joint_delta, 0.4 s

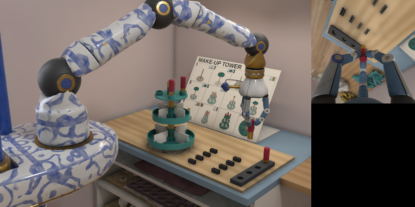R joints 7 56 -23 63 20 65 -43, 632 -185 166, 1 -1 -100, 97 25 0, 15, tips 0 -15 146, 14 8 146, -13 8 147. Torso joints 582. Camera -367 -973 626, 58 76 -31, 79 -61 0

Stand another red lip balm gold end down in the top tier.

R425456496465486576602485t500507497i492495496m509495495
